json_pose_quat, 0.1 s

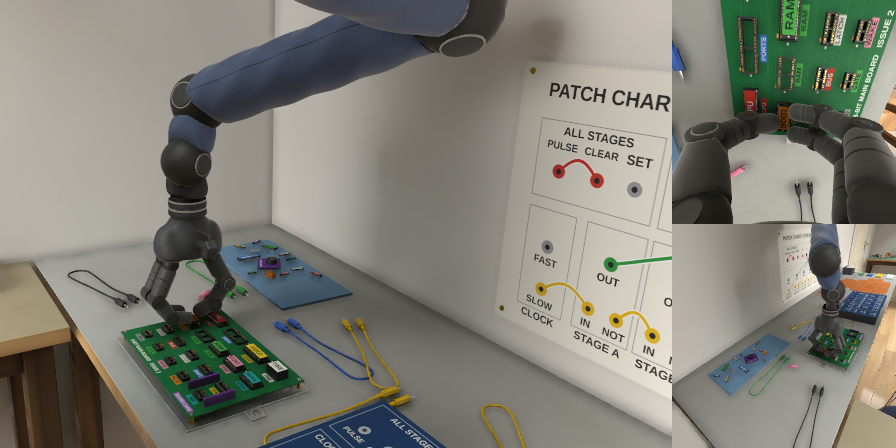R 562 -222 32, 0 0 -100, -73 69 0, 8, tips 0 -16 159, 15 15 160, -15 15 160. Camera -346 -635 507, 94 18 -30, 20 -98 4
{"arm": {"position": [0.562, -0.222, 0.032], "rotation": [0.002, 0.396, -0.918, 0.001], "gripper": 0.008, "thumb": [0.000, -0.016, 0.159], "index": [0.015, 0.015, 0.160], "middle": [-0.015, 0.015, 0.160]}}

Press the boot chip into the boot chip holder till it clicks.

{"arm": {"position": [0.561, -0.222, 0.027], "gripper": 0.000, "thumb": [0.000, -0.005, 0.152], "index": [0.015, 0.007, 0.156], "middle": [-0.015, 0.007, 0.156]}}
